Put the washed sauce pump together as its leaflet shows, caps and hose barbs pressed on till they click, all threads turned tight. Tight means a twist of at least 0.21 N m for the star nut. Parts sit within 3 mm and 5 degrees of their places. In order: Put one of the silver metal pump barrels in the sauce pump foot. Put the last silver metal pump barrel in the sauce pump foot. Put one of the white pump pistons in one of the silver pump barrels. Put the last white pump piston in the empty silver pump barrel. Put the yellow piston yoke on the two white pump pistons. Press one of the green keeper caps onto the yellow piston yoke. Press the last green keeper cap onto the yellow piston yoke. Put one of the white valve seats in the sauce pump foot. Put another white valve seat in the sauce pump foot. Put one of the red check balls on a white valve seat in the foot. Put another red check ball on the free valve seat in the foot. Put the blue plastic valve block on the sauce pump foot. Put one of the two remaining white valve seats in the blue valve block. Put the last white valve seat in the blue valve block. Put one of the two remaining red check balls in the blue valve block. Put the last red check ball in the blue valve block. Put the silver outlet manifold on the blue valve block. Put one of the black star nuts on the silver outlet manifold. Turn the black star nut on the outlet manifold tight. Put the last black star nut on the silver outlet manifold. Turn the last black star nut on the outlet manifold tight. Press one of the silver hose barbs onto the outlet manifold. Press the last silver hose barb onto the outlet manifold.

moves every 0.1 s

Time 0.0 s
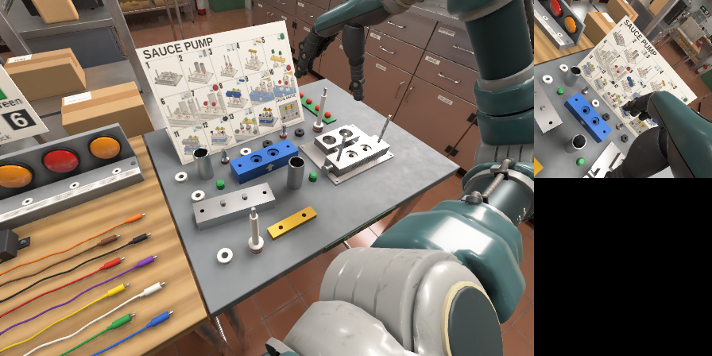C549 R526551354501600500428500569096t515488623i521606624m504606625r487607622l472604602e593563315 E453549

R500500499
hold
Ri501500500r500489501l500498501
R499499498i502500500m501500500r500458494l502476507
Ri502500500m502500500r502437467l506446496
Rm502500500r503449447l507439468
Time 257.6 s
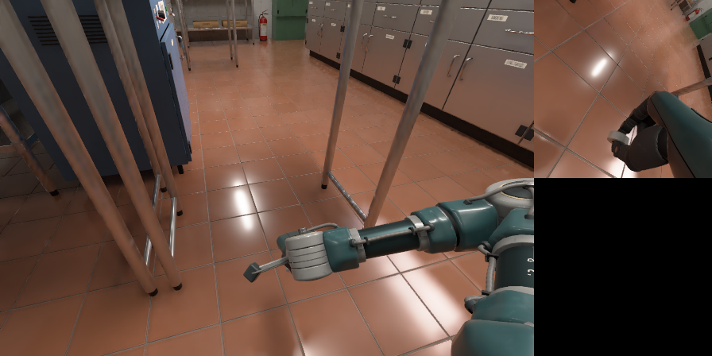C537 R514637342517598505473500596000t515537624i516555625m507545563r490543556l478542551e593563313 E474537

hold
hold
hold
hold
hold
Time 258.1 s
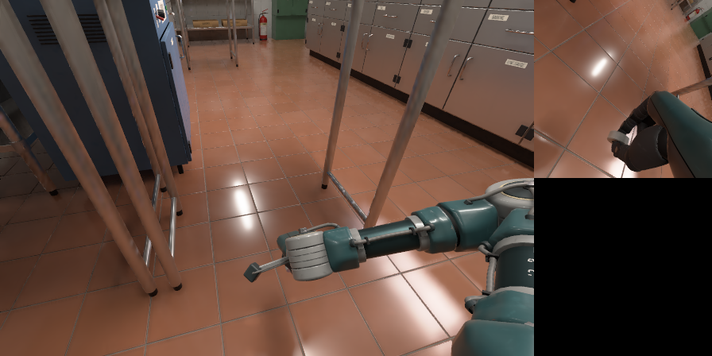C537 R514637342517598505473500596000t515537624i516555625m507545563r490543556l478542551e593563313 E474537

R500497500
R500493500e500493500
R500489500t502507498e500488500
R499485499e500485500
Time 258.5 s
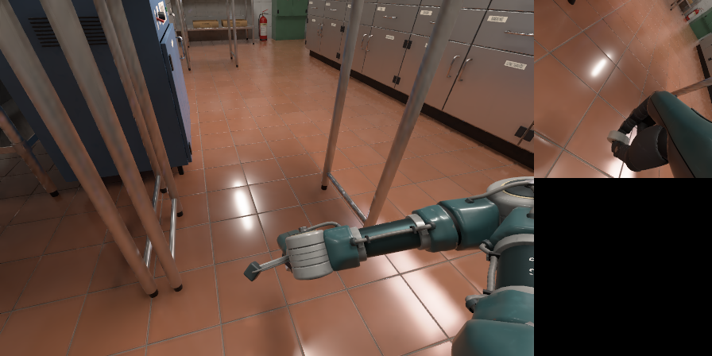C537 R514636342517598505473500596000t515537624i516555625m507545563r490543556l478542551e593562313 E474537

R500483499e501484499
R500479500e500480499
R500476500e501477499
R500472500e501475499
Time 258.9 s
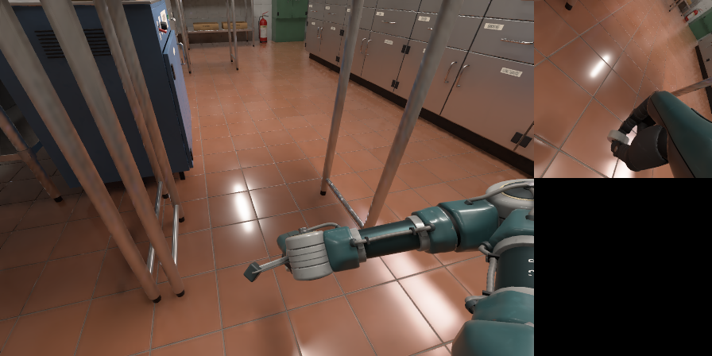C537 R514637342517598505473500596000t516538624i516555625m507545563r490543556l478542551e593563313 E474537

R500472499e501476499
R500476499e501479499
R499479500e501481499
R499478500e500479499
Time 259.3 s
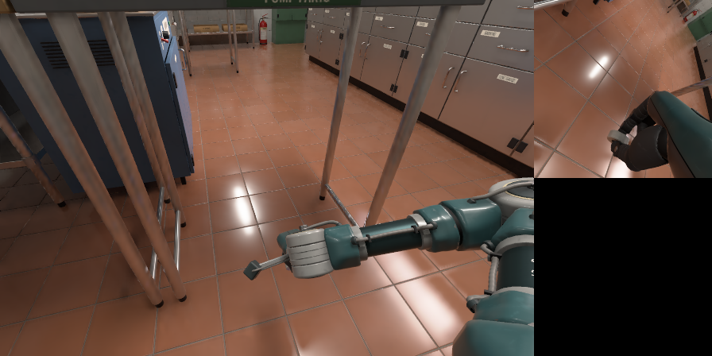C537 R514635342517598505473500596000t516538624i516555625m507545563r490543556l478542551e593563312 E474537

R499476500e500476500
R500475499e500474500
R500477499e501476499
R500475500e501477499
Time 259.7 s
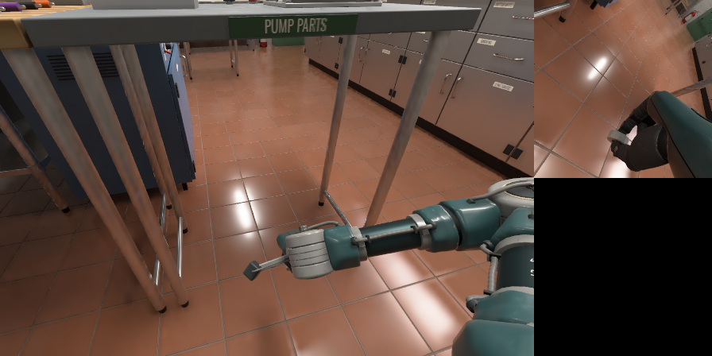C537 R514635341517598505473500596000t516538624i516555625m507545563r490543556l478542551e593563313 E474537

R500478500t500506498e501479499
R500477500e501478499
R500476499e500477499
R499474499e501475500
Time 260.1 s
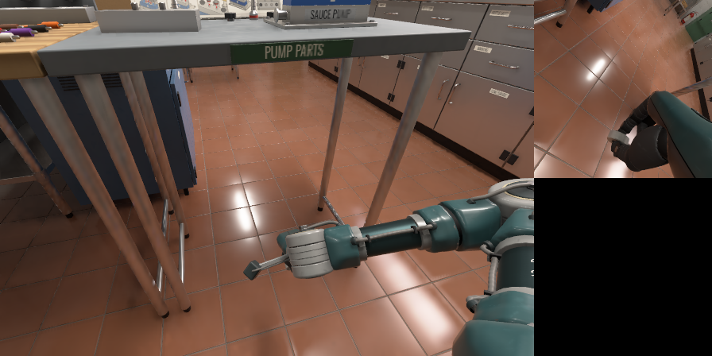C537 R514635342517598505473500596000t516538624i516555625m507545563r490543556l478542551e593564312 E474537

R500480499e500479500
R499483500e500483500
R500482499e501483499
R500479499e501480499
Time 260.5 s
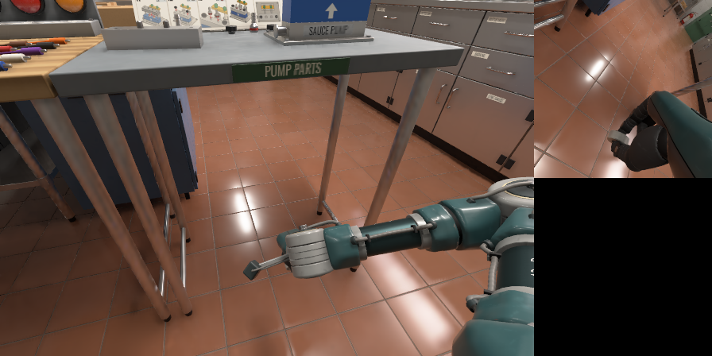C537 R514635341517598505473500596000t516538624i516555625m507545563r490543556l478542551e593563313 E474537

R500478499e501479499
R499478500e501479499
R499477500e501478499
R500476500e501476499
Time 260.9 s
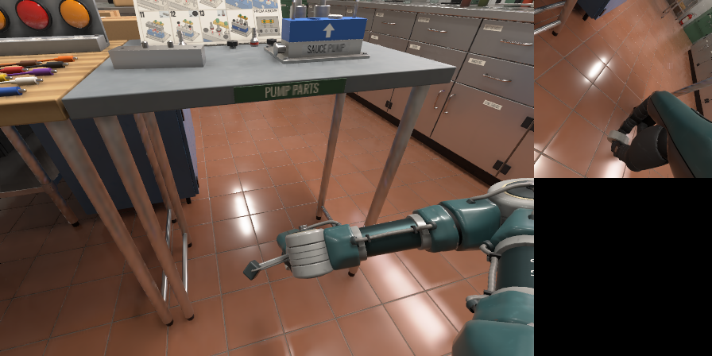C537 R514635342517598505473500596000t516538624i516555625m507545563r490543556l478542551e593562312 E474537

R500476499e501475499
R500476499e501476499
R500475499e501476499
R500476499e500475499
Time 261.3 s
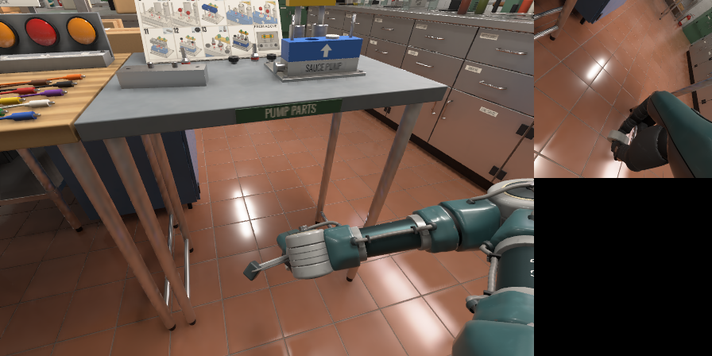C537 R514635342517598505473500596000t516538624i516555625m507545563r490543556l478542551e593563312 E474537

R500476499e500475499
R499475500e500475499
R499474500e501476499
R499475499e501476499
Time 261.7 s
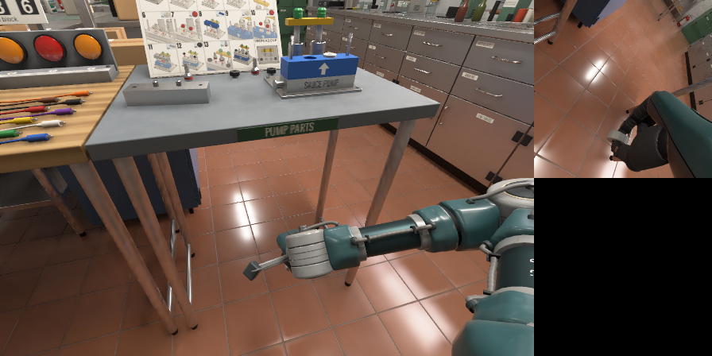C537 R514635342517598505473500596000t516538624i516555625m507545563r490543556l478542551e593564312 E474537

R500475499e501476499
R500475499e501476499
R500477499e501477499
R500481499e500478500
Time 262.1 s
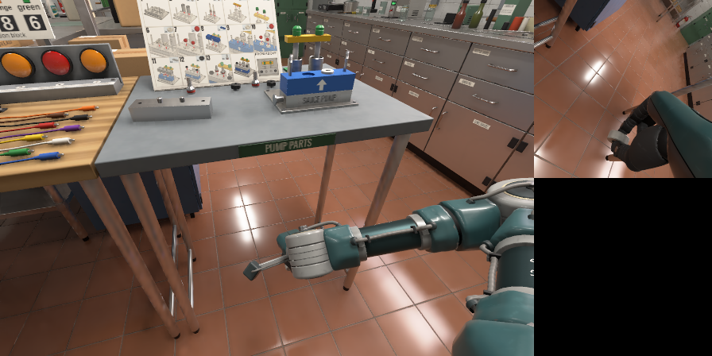C537 R514635341517598505473500596000t516538624i516555625m507545563r490543556l478542551e593564312 E474537

R500485499e499481500
R499489500t499506498i501493497e500487500
R500493499e499492500
R500496499
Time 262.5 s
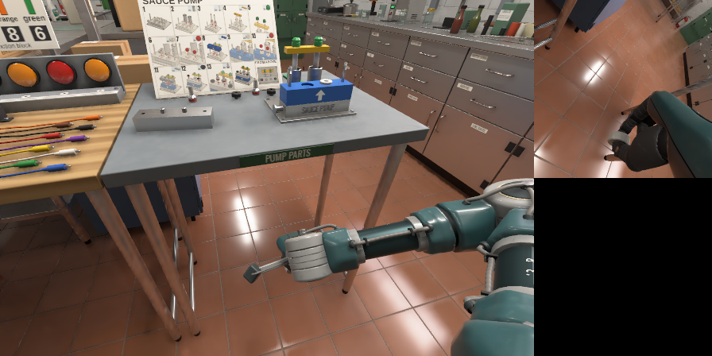C537 R514637341517598505473500596000t514538623i517553624m507545563r490543556l478542551e592563313 E474537

hold
hold
hold
Rt502505499i501496499
R499497500e501499499
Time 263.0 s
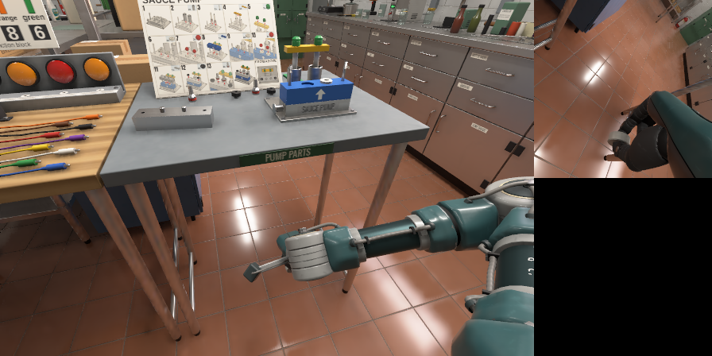C537 R514636341517598505473500596000t514539623i517553624m507545563r490543556l478542551e592562313 E474537

R499494500e501496499
R500490499e500491499
R500487499e501487499
R500483499e501483499
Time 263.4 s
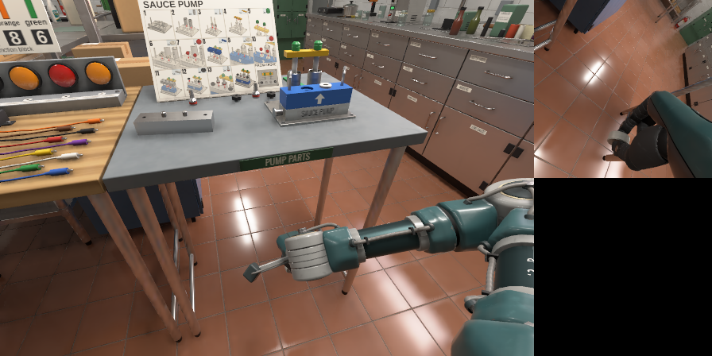C537 R514637341517598505473500596000t515539624i517554624m507545563r490543556l478542551e592563313 E474537

R500480499e501480499
R500476499e502478498
R499473499e502477498
R499471499e502475498
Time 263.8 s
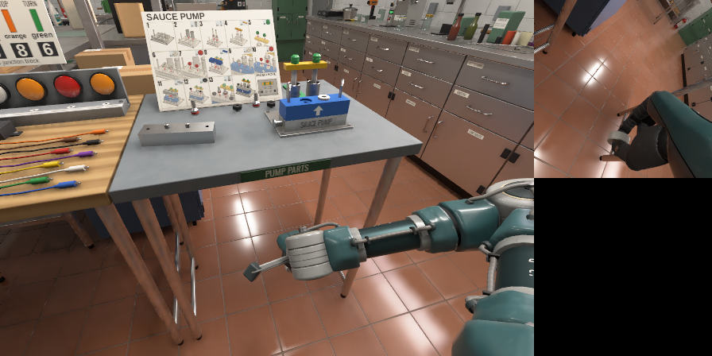C537 R514636342517598505473500596000t515539624i517554624m507545563r490543556l478542551e593561312 E474537

R499473499e501475499
R500475499e501475499
R500475499e501476499
R500478499e502480498
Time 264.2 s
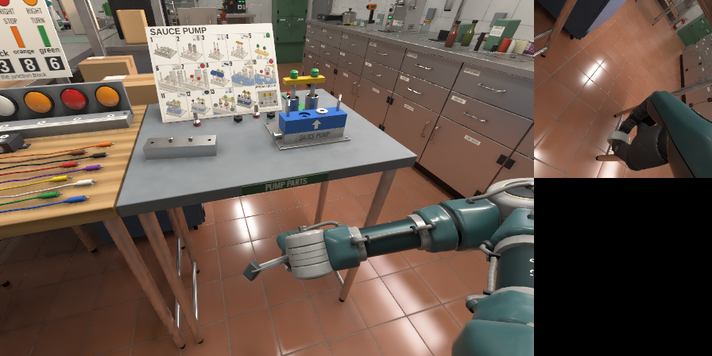C537 R514635341517598505473500596000t515539624i517554624m507545563r490543556l478542551e593561312 E474537

R499480499e501481499
R499478499e501478499
R499475499e501475499
R500475499e501475499
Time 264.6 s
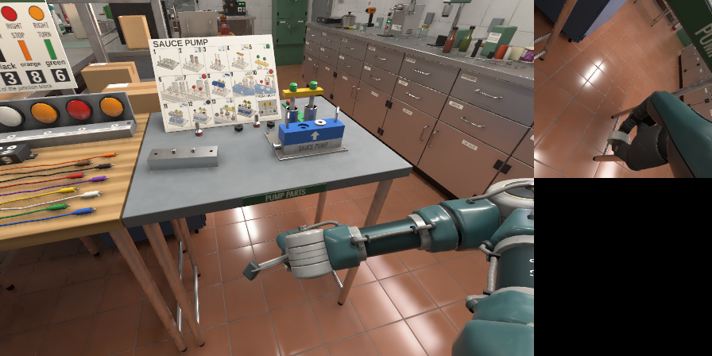C537 R514635341517598505473500596000t515539624i517554624m507545563r490543556l478542551e593563312 E474537

R500477499e501477499
R499478499t501506498e501478499
R499476499e501477499
R499476499e501476499
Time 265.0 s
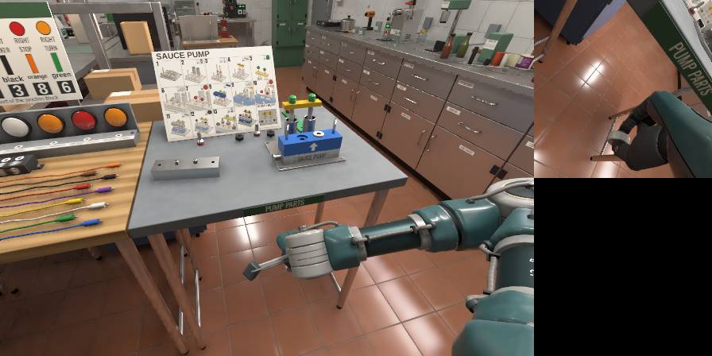C537 R514635341517598505473500596000t515539623i517554624m507545563r490543556l478542551e593562312 E474537

R500476499e501476499
R500479499e501479499
R500481499e502482498
R500479499e501480498
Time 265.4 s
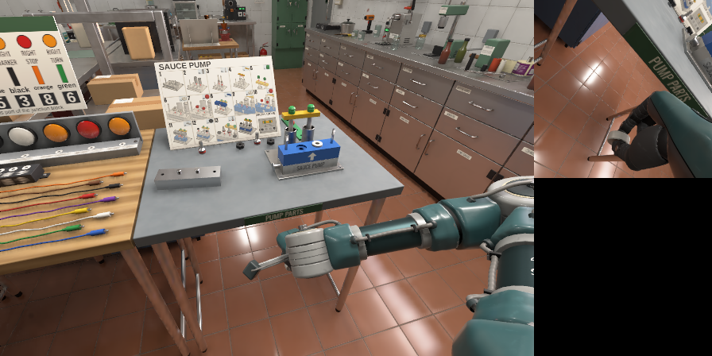C537 R514635341517598505473500596000t515539623i517554624m507545563r490543556l478542551e593562312 E474537

R500476499e501476498
R499475499e501475499
R499475498e501476499
R499475499e501476499
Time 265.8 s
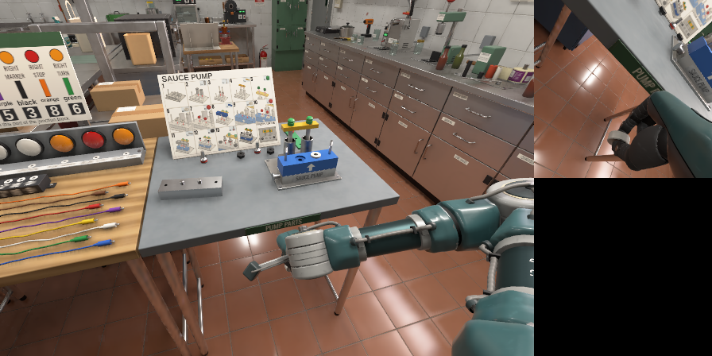C537 R514635341517598505473500596000t515539623i517554624m507545563r490543556l478542551e593562312 E474537

R499476499e501476499
R500476499e501475499
R500476499e502477498
R500476499e502477498
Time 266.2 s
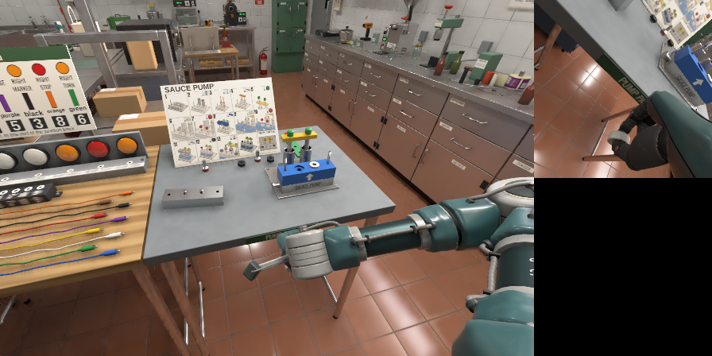C537 R514635341517598505473500596000t515539623i517554624m507545563r490543556l478542551e593562312 E474537

R499476499t502506498e501477499
R499476498e501476499
R499476498e501476499
R500475498e502476498
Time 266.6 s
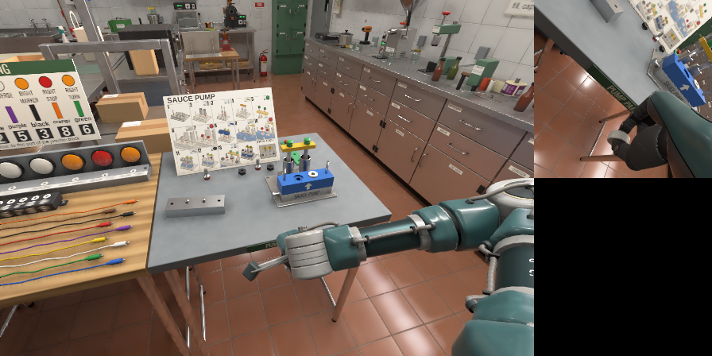C537 R514635341517598505473500596000t516539623i517554624m507545563r490543556l478542551e593563312 E474537

R500476499e501475499
R500478499e501477499
R499481499e501480499
R499485499e500482500
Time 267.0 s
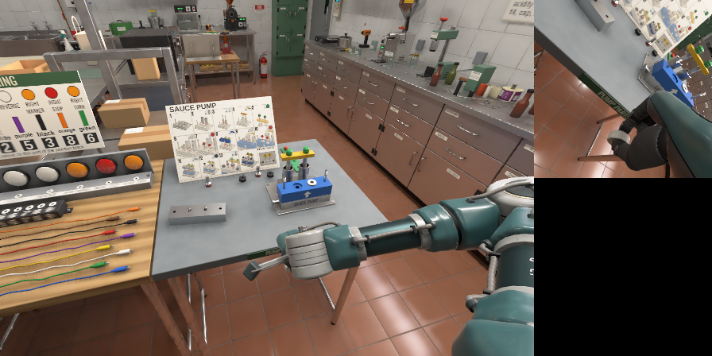C537 R514635341517598505473500596000t516539623i517554624m507545563r490543556l478542551e592561312 E474537

R499489499e500486500
R500493499e501491499
Re502496498
hold
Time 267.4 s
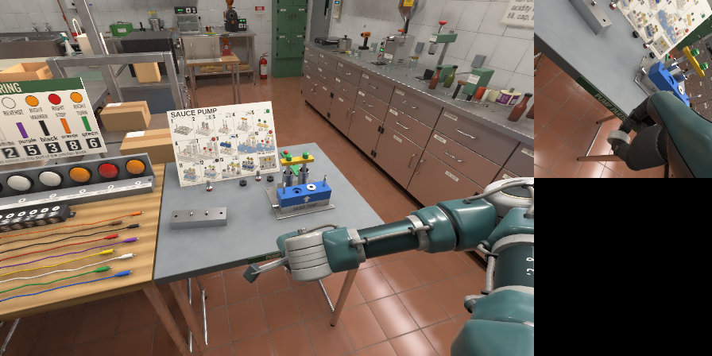C537 R514637341517598505473500596000t516539623i517554624m507545563r490543556l478542551e592562313 E474537

hold
hold
E502509
E507528
E511546
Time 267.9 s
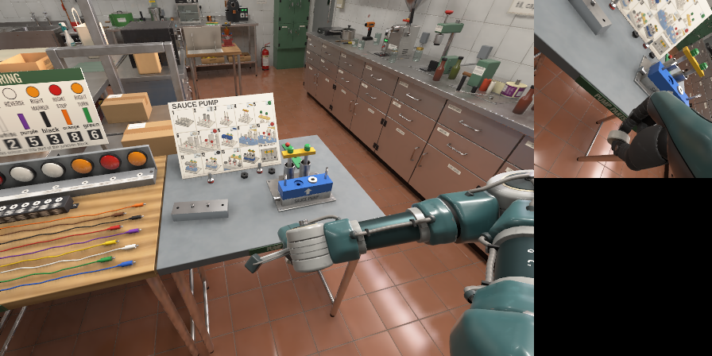C540 R515636342517598505475500597000t516539623i517554624m507545563r490543556l478542551e593562312 E475540

E512549
hold
hold
hold
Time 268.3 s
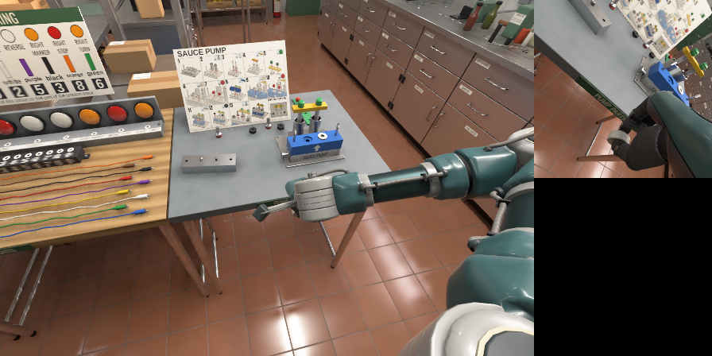C549 R519634343517598504478500598000t516539623i517554624m507545563r490543556l478542551e596559310 E477548

hold
hold
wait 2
R497500501500503500500
R495500504501506501500
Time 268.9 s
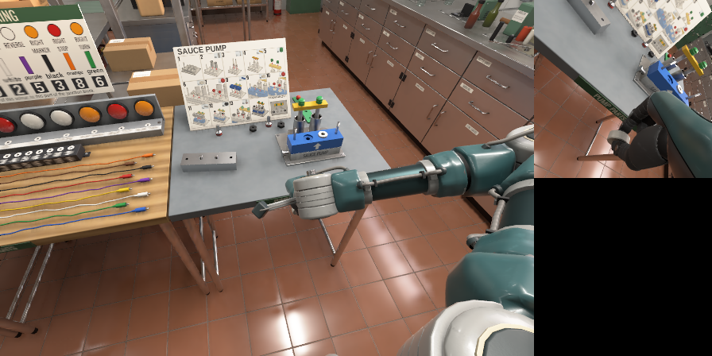C549 R519634343517598504479500598000t516539623i517554624m507545563r490543556l478542551e595559311 E477549

R493501509501511501500
R492502512501514501500
R490503514501517502500
R490503515501518502500
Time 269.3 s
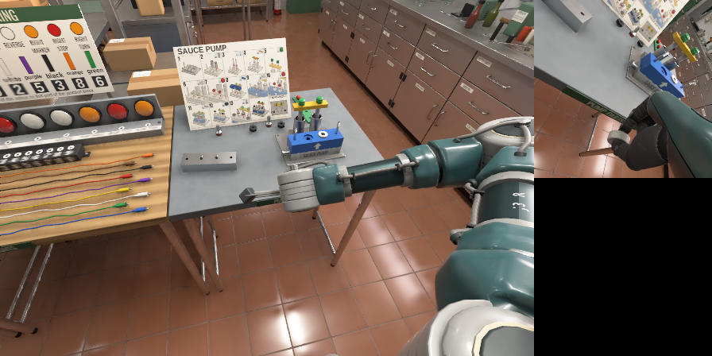C549 R516635349515599502501498600000t516539623i517554624m507545563r490543556l478542551e589561317 E477549

R490502516501518502500
R490502516501518502500
R490503516501519502500
R490503515501519501500
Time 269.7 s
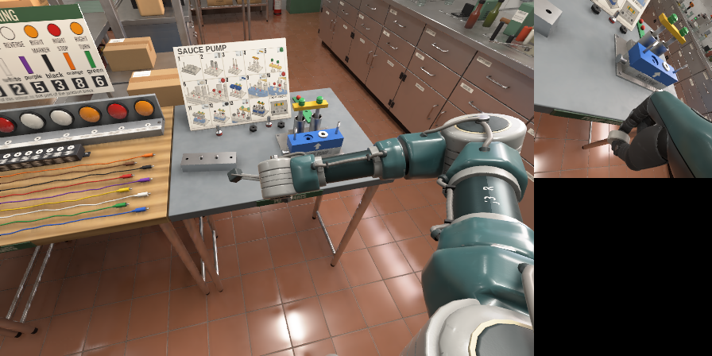C549 R512636356512599499527497596000t516539623i517554624m507545563r490543556l478542551e580564323 E477549

R490503516502519501500
R490503515502518502500e477505511
R490503516501518502500e478505510
R490502516501518502500e476504510
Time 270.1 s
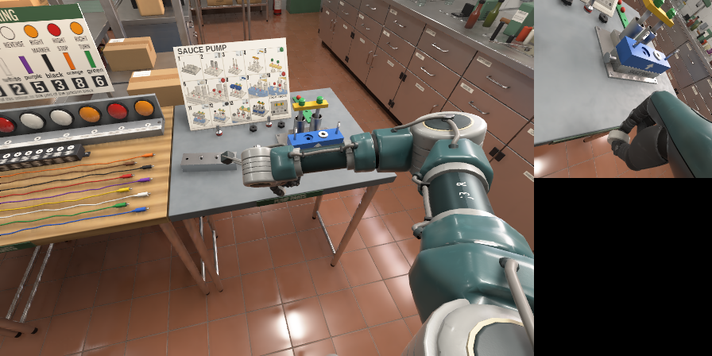C549 R508638363510600498551497586000t516539623i517554624m507545563r490543556l478542551e571566327 E477549

R490503516501519502500
R490502516502518502500
R490503515501518501500
R490503515501518501500
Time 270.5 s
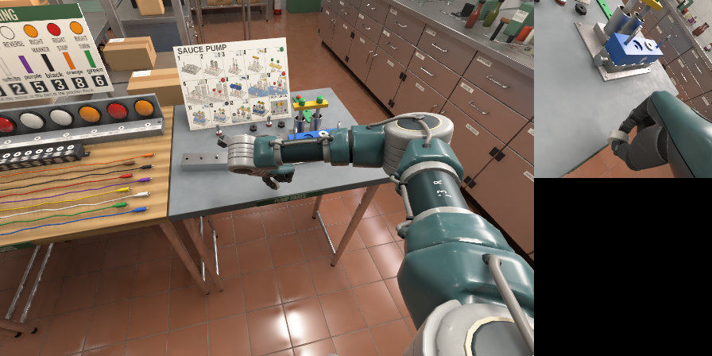C549 R504639370507600498571497570000t516539623i517554624m507545563r490543556l478542551e562569330 E477549

R490503515501519502500
R491503515501519502500
R491503515501518502500
R490504516501518502500
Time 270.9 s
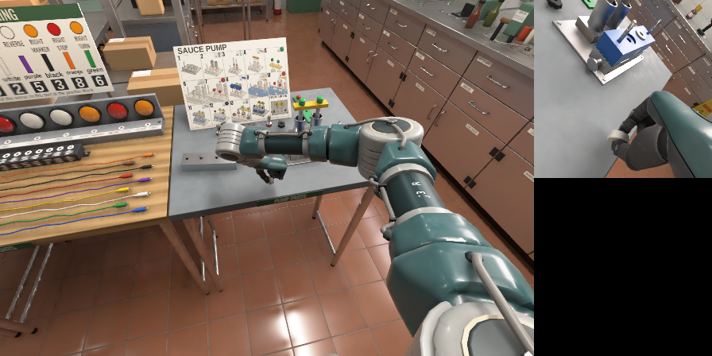C549 R501640377503600498587498549000t516539623i517554624m507545563r490543556l478542551e552572332 E477549

R491504515502518501500
R491504514502517501500
R492504511501514501500
R494504509501511501500
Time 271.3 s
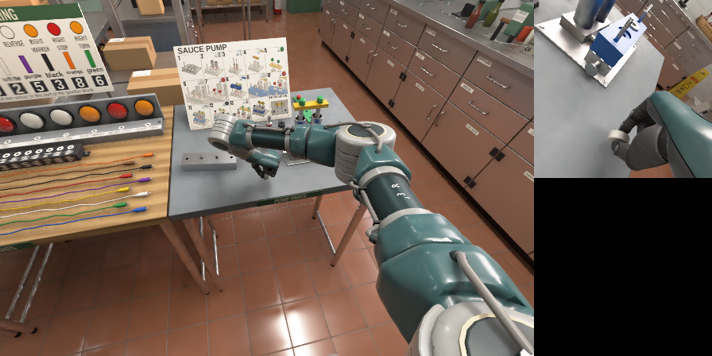C549 R497642383501600499596499529000t516539623i517554624m507545563r490543556l478542551e542575333 E477549

R496505506501508501500
R497505503501505501500
R498503501500503501500
Re496497501
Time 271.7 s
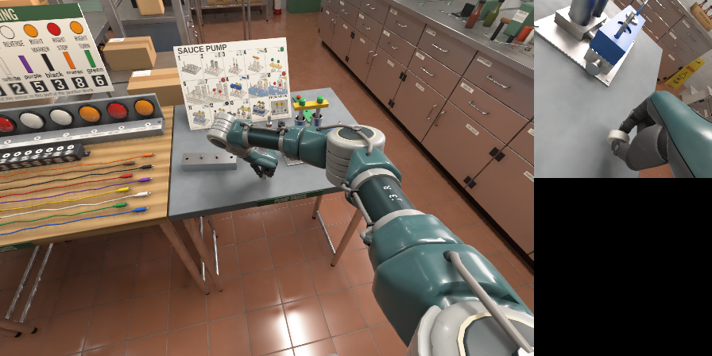C549 R497644385500600500598500522000t516539623i517554624m507545563r490543556l478542551e538576333 E477549

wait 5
R499499498
hold
hold
hold
R499499499
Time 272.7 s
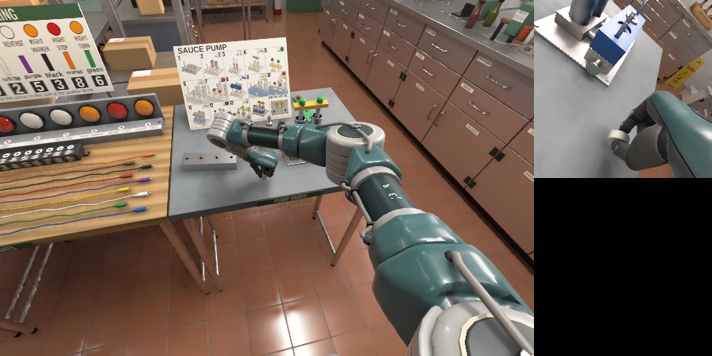C549 R496644385500600500597500522000t516539623i517554624m507545563r490543556l478542551e538575333 E477549

R499499500
R498500502
R498500502
R498500502
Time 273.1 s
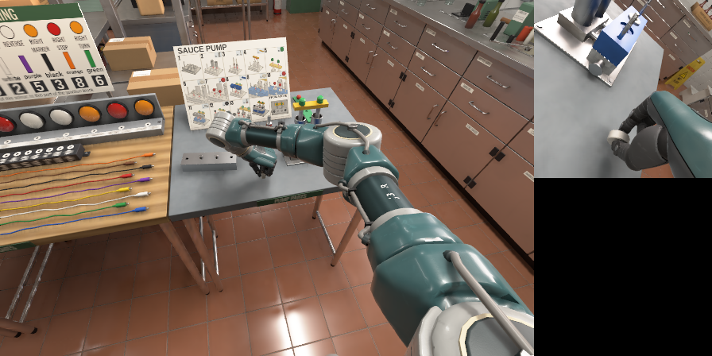C549 R496644386500600500597500522000t516539623i517554624m507545563r490543556l478542551e537575333 E477549

R498500502
R498500502
R498500501501500499500
R500501500
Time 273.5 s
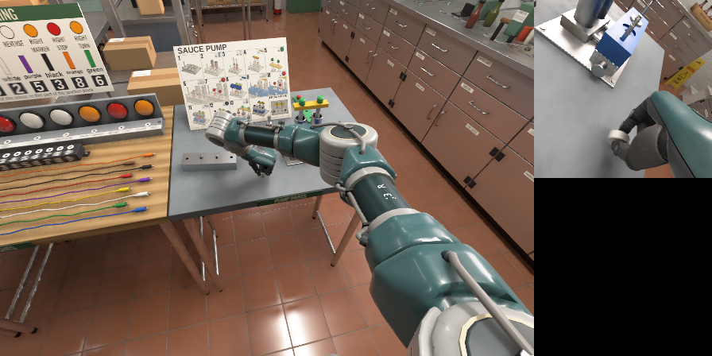C549 R495644387500600500597500522000t516539623i517554624m507545563r490543556l478542551e535575333 E477549

R500502499
R500503498500500500500
R499502498
R499502498
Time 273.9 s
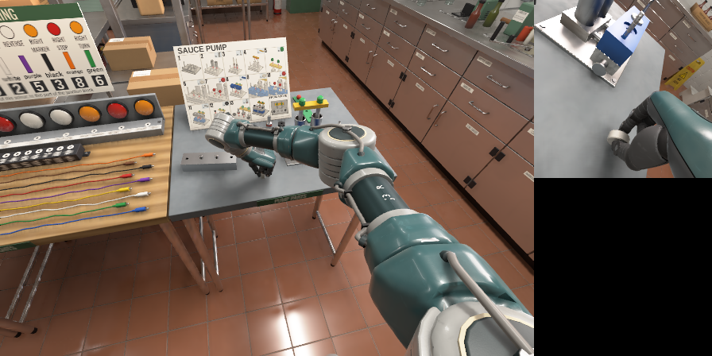C549 R495646387501600500597499522000t516539623i517554624m507545563r490543556l478542551e535576333 E477549

R500503499
R500505499
R500505499
R500505499
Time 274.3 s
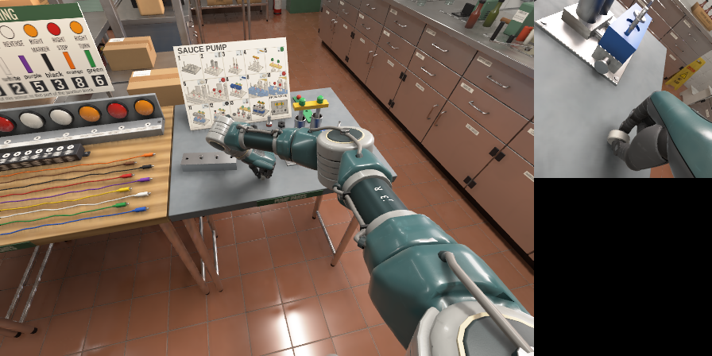C549 R495648387501600500597499522000t516539623i517554624m507545563r490543556l478542551e534577333 E477549

hold
R500499498
hold
hold
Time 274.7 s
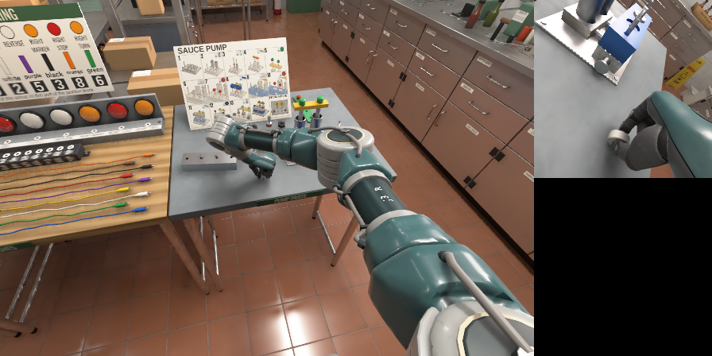C549 R495648387501600500597499522000t516539623i517554624m507545563r490543556l478542551e534577333 E477549

hold
hold
hold
R499499499t500503499i500497499
Rt500501500i500499500
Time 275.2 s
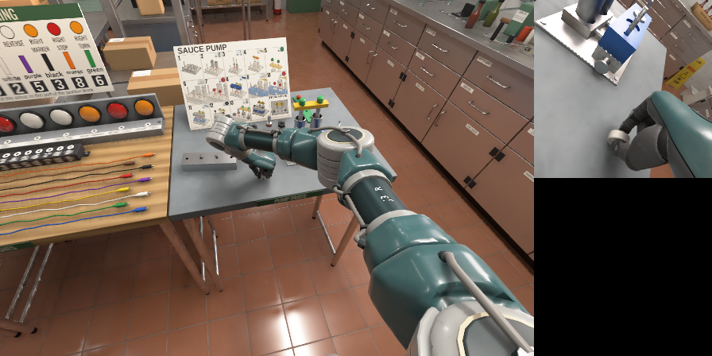C549 R495648387501600500597499522000t516539623i517554624m507545563r490543556l478542551e534577333 E477549

Rt500499500i500501500
Rt500499500i500502500
Rt500498500i500503500
Rt501498500i500503500
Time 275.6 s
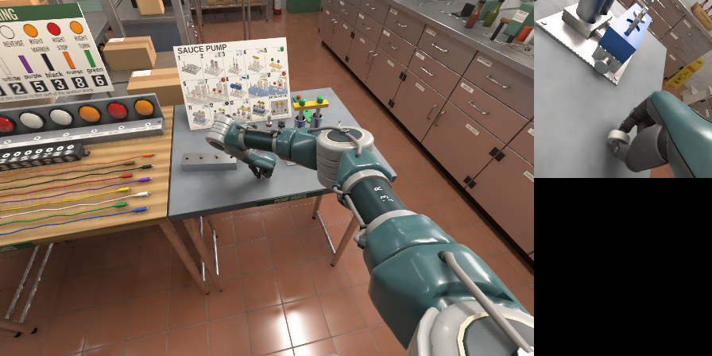C549 R495647387500600500597499522000t516537624i517556624m507545563r490543556l478542551e534577332 E477549

Rt500492500i499509500m500499503r500499502l500499502
Rt500491501i499510501r500497504l501498503
Rt499492501i499508501m500499507r500498506l501498505
Rt499495501i499504501m500499504r500499503l500499504
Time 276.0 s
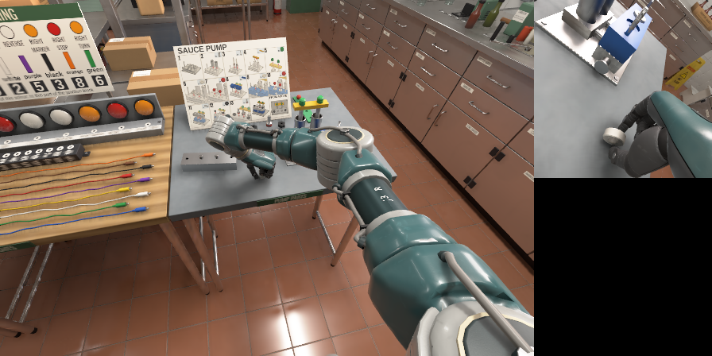C549 R495647387500600500597499522012t516528624i516566625m507544568r490540561l479540555e534577332 E477549

Rt499497500r500500502
Rm500500502r500500502l500500502
hold
Rm500500502r500500502l501500502
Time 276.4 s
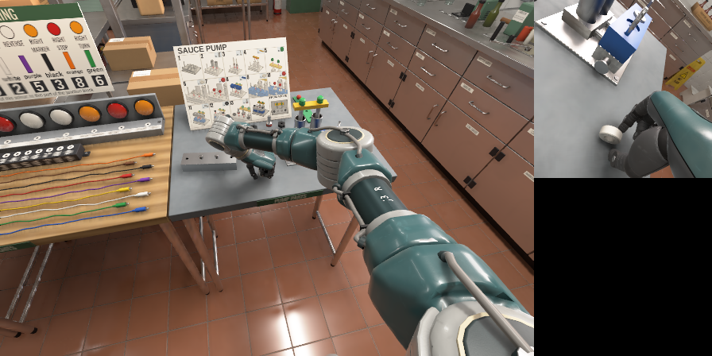C549 R495647387500600500597499522014t515526624i515567626m507544570r490540563l478540558e534577332 E477549

R500497499m499500502r500500502
R500492499m499500502r500500502
R500486499m500500502r500500502l500500501
R500482498m500500502
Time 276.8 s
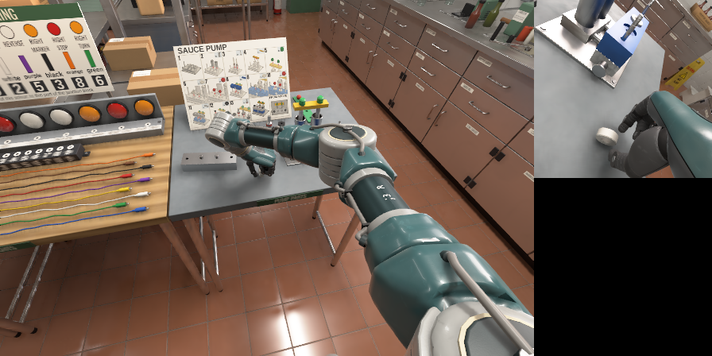C549 R495645387500600500597499522014t515526624i515567626m506543572r490540565l479540559e535576333 E477549

R499482498m500500502
R499485498
R499490499
R500495499
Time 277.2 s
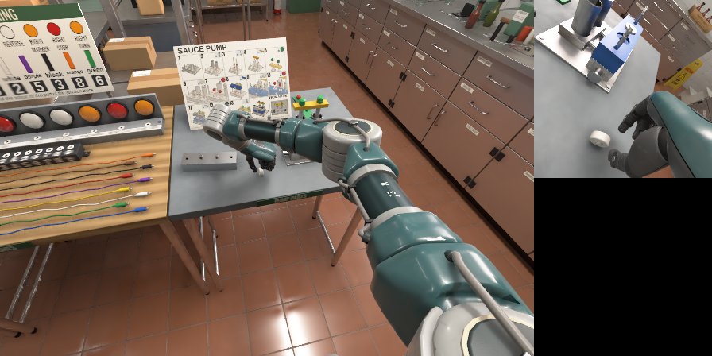C549 R495639387501600500597499522014t515526624i515567626m506543574r490540566l479540560e536574333 E477549

R500498499
hold
hold
R499499499499497499500t500496500i500504500
R498499499498494497500t500490500i500510500
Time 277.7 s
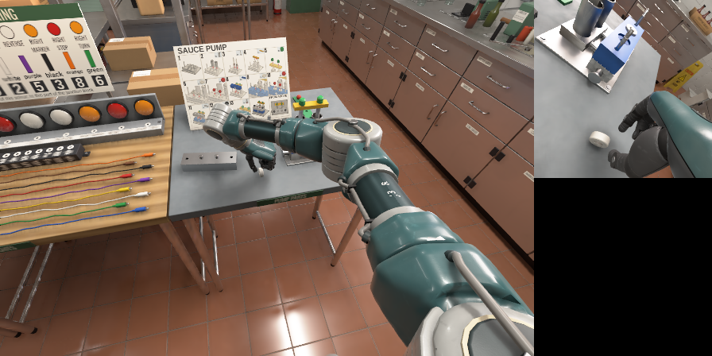C549 R495639387501600499597499525017t515524624i515569626m506543574r490540566l479540560e536573333 E477549

R496499499497490495500t500490500i500510500
R495500499497487494500
R495500499496485493500
R495499500495484492500
